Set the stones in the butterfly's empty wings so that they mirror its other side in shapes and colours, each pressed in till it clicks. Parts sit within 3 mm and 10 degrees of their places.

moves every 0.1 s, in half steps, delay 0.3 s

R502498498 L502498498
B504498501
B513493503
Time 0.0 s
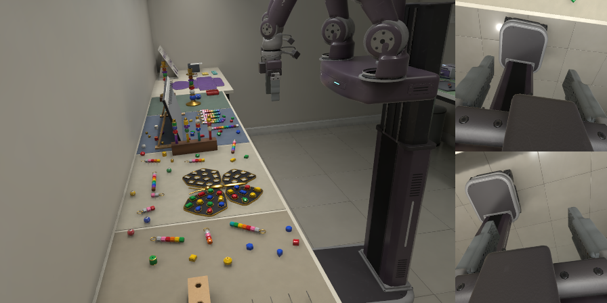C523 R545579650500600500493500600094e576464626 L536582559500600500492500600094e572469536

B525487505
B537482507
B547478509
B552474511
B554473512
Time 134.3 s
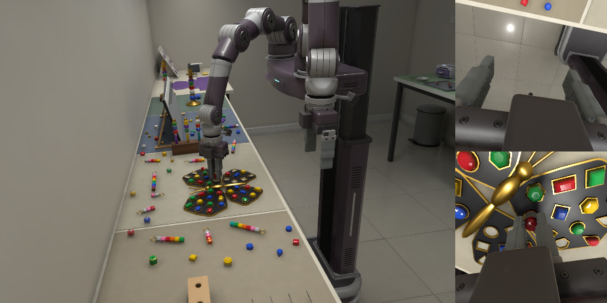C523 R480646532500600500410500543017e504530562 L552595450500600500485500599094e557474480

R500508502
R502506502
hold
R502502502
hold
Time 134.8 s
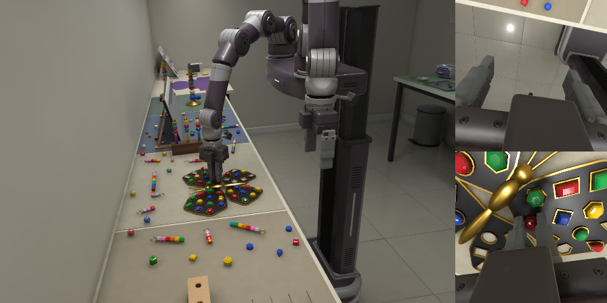C523 R480649532500600500410500544017e504533561 L552595450500600500485500599094e557474480

hold
R502502502500500500510
R502502502500500500506
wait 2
R502492502
R502482502
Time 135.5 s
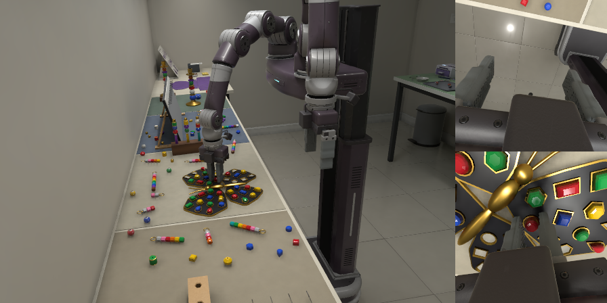C523 R480649532500600500410500544023e504533561 L552595450500600500485500599094e557474480

R508478498
R522486493
R526496491
R516502494
R506512498
R502524502
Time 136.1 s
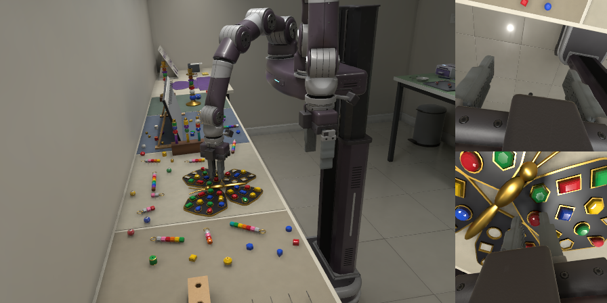C523 R483646531500600500410500544023e506530561 L551595450500600500485500599094e557474480

R502528504
R502528506
R502520504
R502508504
R502500504
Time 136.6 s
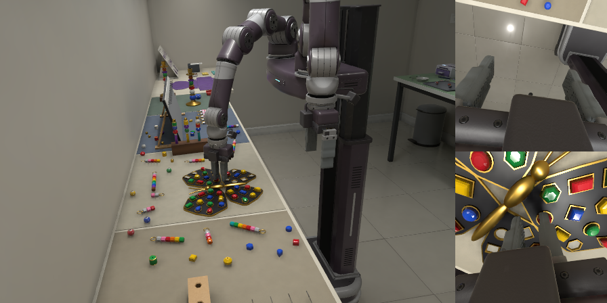C523 R484647530499600500410499544023e507532560 L552594450500600500485500599094e557474480

hold
hold
hold
hold
R502482504500500500514
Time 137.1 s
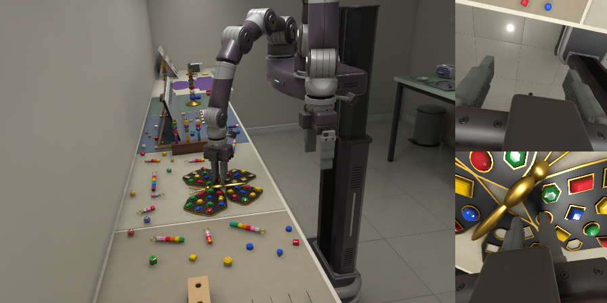C523 R484647530500600501410499544022e507531560 L551595449500600500485500599094e557474480

R500462510500502500500
R491446536500510500500
R482440570500522500500
R476436589500532500500
R472438599500540498500
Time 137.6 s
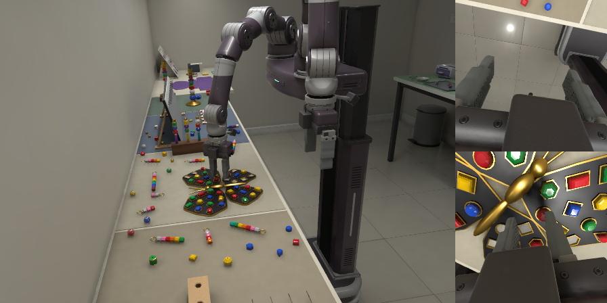C523 R484643531499600500410499544037e507527560 L551595449500600500485500599094e557474480

R471438605502548498500
R471440605502552500500
R471440605502556500500
R471438605502560500500
R473438605502564500500
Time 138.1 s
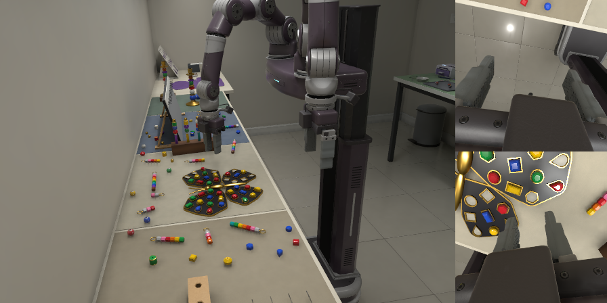C523 R478627554500600499428500570037e500507574 L551595450500600500485500599094e557474480

R471440605502566500500
R471444607502568498500
R469450611502572498500
R469464615502576498500
R467478617502580500500
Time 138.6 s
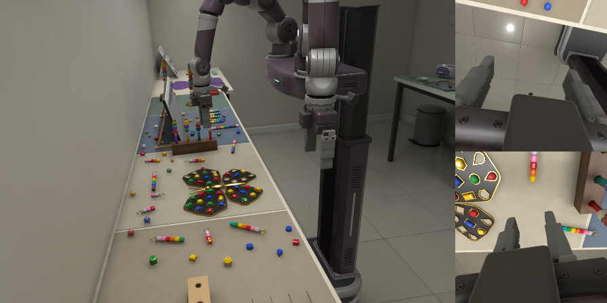C523 R470611581500600499477501597037e496490594 L552595450500600500485500599094e558474480

R467492619502580500500
R467502619502578500500
R469522617502574500500
R469540613504568502500
R471558605504562502500
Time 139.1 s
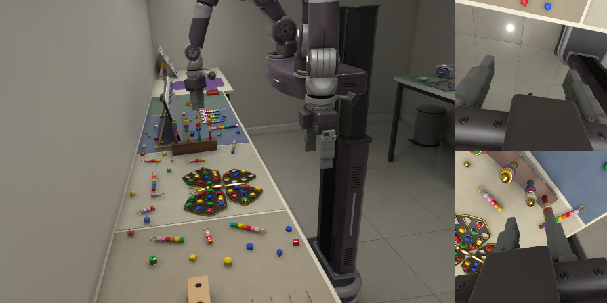C523 R462603611500600499546501589037e494484615 L552595450500600500485500599094e558474480

R472570599502556500500
R474576597502550500500
R476576595502546502500
R476574593502542502500
R476570591502538502500
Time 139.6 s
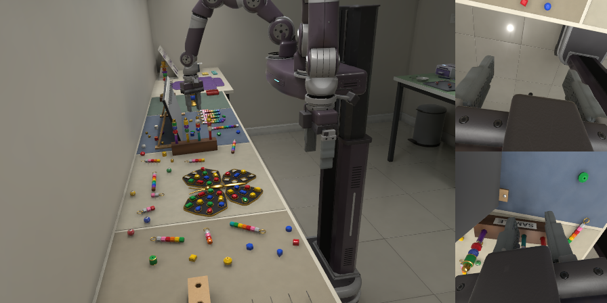C523 R454615640501600499588500547037e486497634 L552595450500600500485500599094e558474480

R480562580502528502500
R484554564502520502500
R489542540502512502500
R496532518502506502500
R500518506
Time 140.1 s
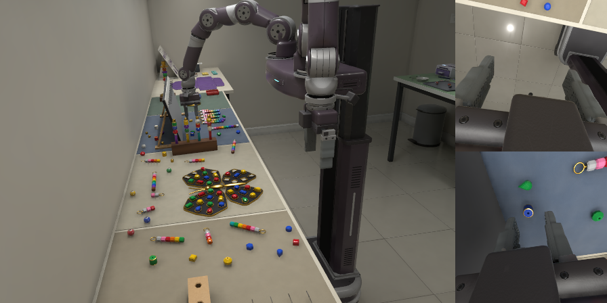C523 R447634664501600499599499512037e482518650 L551594450500600500485500599094e558474480

hold
hold
R502514500
R502530502500498500500
R500536502
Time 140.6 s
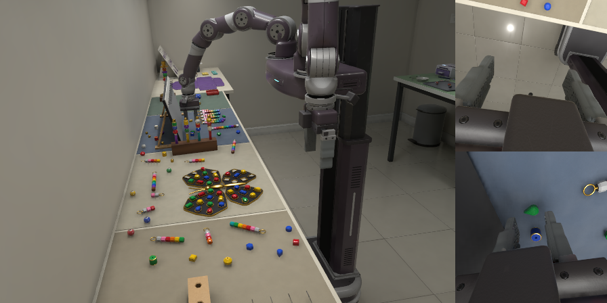C523 R446641669500600500600500507037e482527653 L551594450500600500485500599094e558474480

R500534500
R502524500
R504512500
R502504500
hold
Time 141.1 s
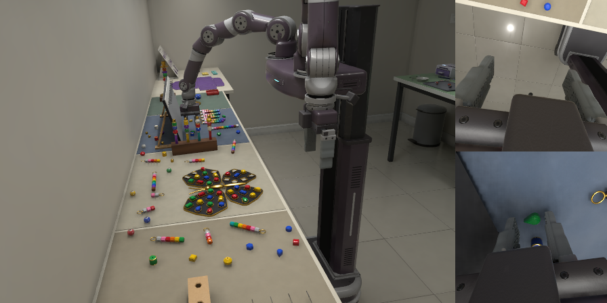C523 R445648669500600500600500507037e482534653 L551594450500600500485500599094e558474480

hold
hold
R502498500500498500483
hold
hold
hold
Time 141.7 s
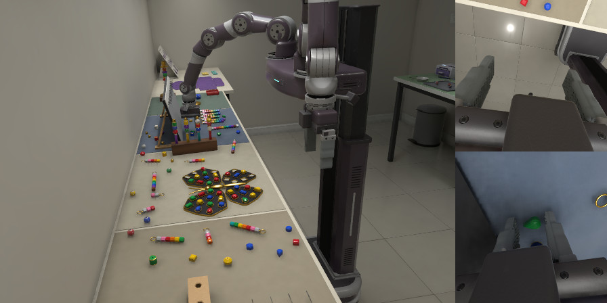C523 R446650669500600500600500507037e482536653 L551594450500600500485500599094e557474480

R502488502
R502468502
R504444488
R509424462500496500500
R514414436500490500500
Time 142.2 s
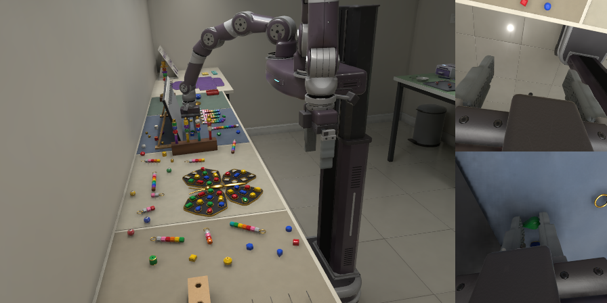C523 R446650669500600500600500508023e482535653 L551594450500600500485500599094e558474480

R520414416500484500500
R524418405498480498500
R526420403498478498500
R528420405498476498500
R532420405498474498500
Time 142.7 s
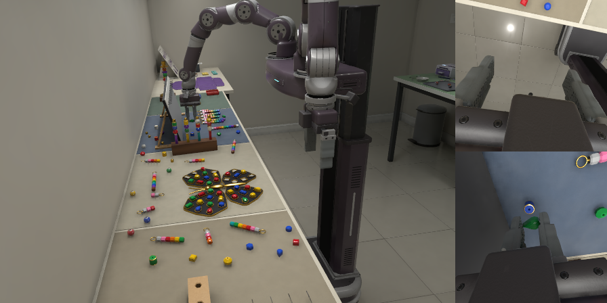C523 R448630657499600501599501515023e482513645 L552594450500600500485500599094e558474480

R534426401498472498500
R537436397498470498500
R543452391498466496500
R549472387498462494500
R551492385500460494500
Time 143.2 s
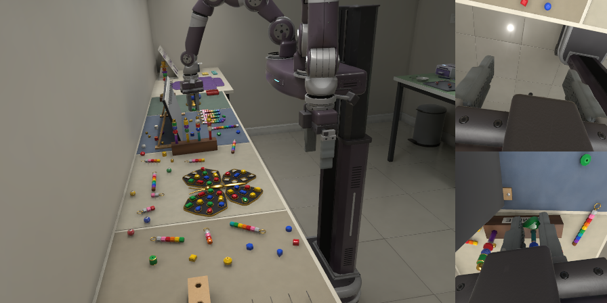C523 R455610631499600501593501537023e489491627 L552595450500600500485500599094e558474480

R553508387500460494500
R557528391498462494500
R557548397498464494500
R554562403498468496500
R552570409498470498500
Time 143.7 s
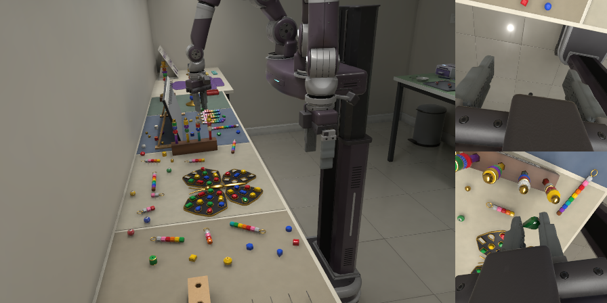C523 R467604601502600502575497566023e496484607 L552595450500600500485500599094e557474480

R554574413498472500500
R556574413498474502500
R558574415496476502500
R558574415496478504500
R554570423494482504500
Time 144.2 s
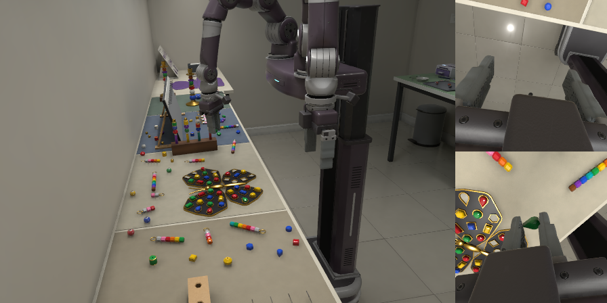C523 R481620575505600504552494585023e498497585 L551595450500600500485500599094e557474480

R548562437492486504500
R533550457492490504500
R517540478e507538472 Le500502500
R506528494
R502514500
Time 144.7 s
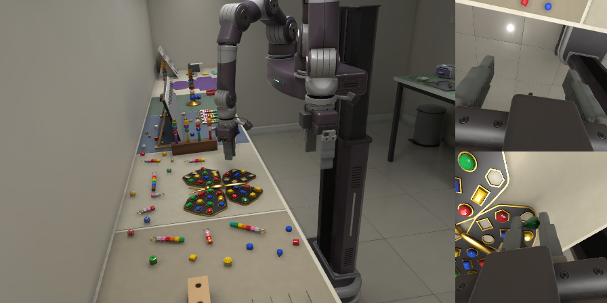C523 R495639553501600502536498593023e507515567 L552595449500600500485500599094e557474480

hold
hold
hold
R502504502
R502510502
R500512502
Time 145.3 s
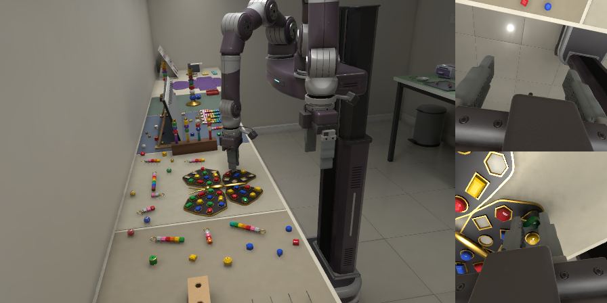C523 R497646550500600500534500594023e507521563 L552595450500600500485500599094e558474480

R500510502
R502508502
R502506502
hold
hold
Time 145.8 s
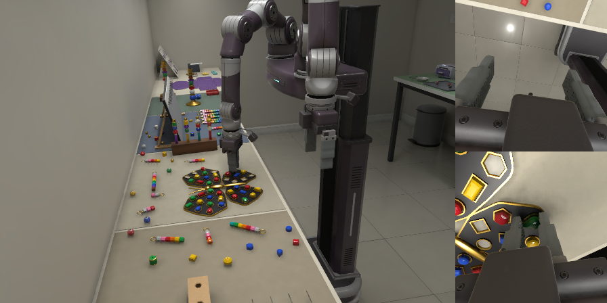C523 R497648550500600500534500594023e507523563 L552595450500600500485500599094e558474480

hold
hold
R502500502500500500510
R502500502500500500506
hold
hold
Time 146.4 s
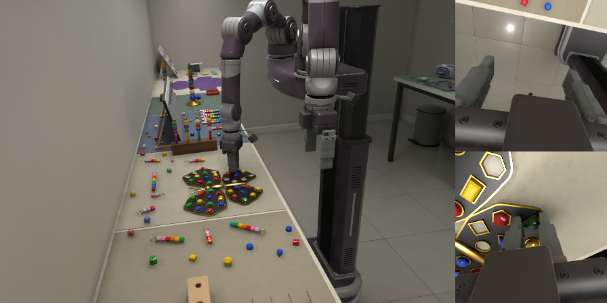C523 R497649550500600500534500594023e507524563 L552595450500600500485500599094e558474480

R500492502
R500482502
R504480512
R511488528
R511496532
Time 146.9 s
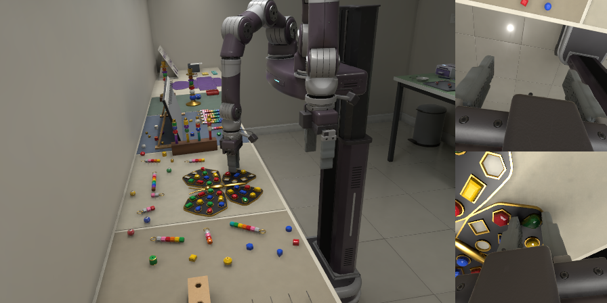C523 R497648551500600500534500594029e507524563 L552595450500600500485500599094e558474480

R508502520
R504512508
R502522504
R502524502
hold
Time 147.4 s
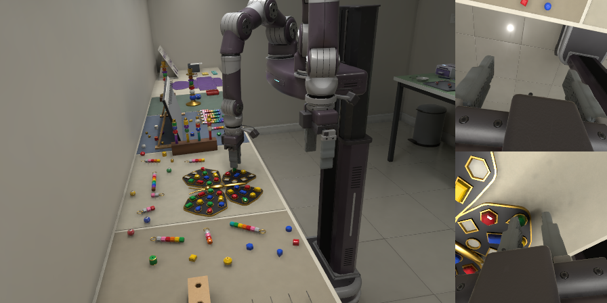C523 R499647555500600500534500594029e507520565 L552595450500600500485500599094e558474480

R502516504
R502504504
R502500502
R502500502
hold
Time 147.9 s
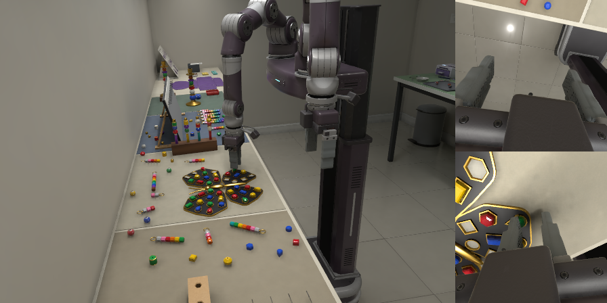C523 R499647555499600499534501594029e507522565 L552595450500600500485500599094e558474480

R502500502
hold
R502488504500500500497
R502470506
R499456530506502496500
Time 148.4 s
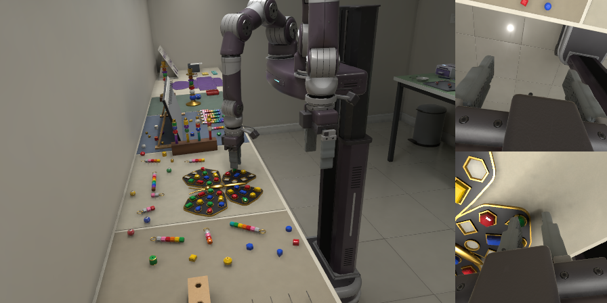C523 R499647555500600500534500594029e507521564 L552594450500600500485500599094e558474480

R496454572512504488500
R495456606514508482500
R493458620510510484500
R493460624506512488500
R495462624502514492500
